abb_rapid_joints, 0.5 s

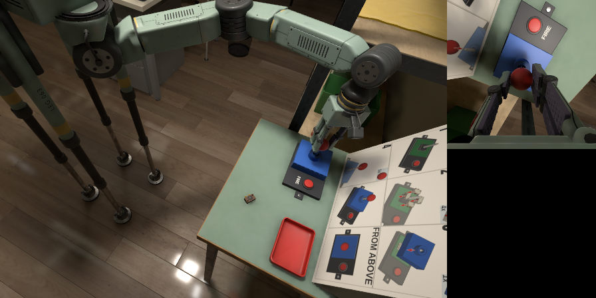R joints -49 100 88 67 81 96 42, 834 164 111, 0 0 -100, -87 -50 0, 33. Torso joints 591. Base. Camera 757 -349 617, -23 55 -80, 87 49 8
MoveAbsJ [-49.4,100.5,88.2,67.2,80.9,95.5,41.8], vmax, fine, tool0;
g_MoveTo 33.0;
Set_torso [590.5];
Set_base [0.0,0.0,0.0];

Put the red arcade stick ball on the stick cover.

MoveAbsJ [-49.2,99.1,86.3,67.1,82.8,96.9,104.5], vmax, fine, tool0;
g_MoveTo 0.0;
Set_base [-0.1,0.2,0.0];
